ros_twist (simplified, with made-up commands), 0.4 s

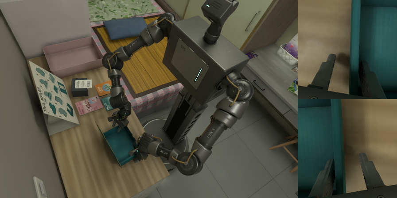R 473 -107 29, 30 0 -95, 17 -98 5, 40. L 472 131 30, 30 0 -95, -19 -98 -6, 40. Base. Camera 750 399 1227, -41 -40 -82, -82 56 14

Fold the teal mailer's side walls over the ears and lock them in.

right_twist: {linear: {x: 0.023, y: -0.006, z: 0.014}, angular: {x: -0.44, y: -0.20, z: 1.03}}
right_gripper: {position: 0.066}
left_twist: {linear: {x: 0.025, y: 0.006, z: 0.015}, angular: {x: 0.42, y: -0.22, z: -1.03}}
left_gripper: {position: 0.066}
cmd_vel: {linear: {x: 0.000, y: 0.000}, angular: {z: 0.000}}
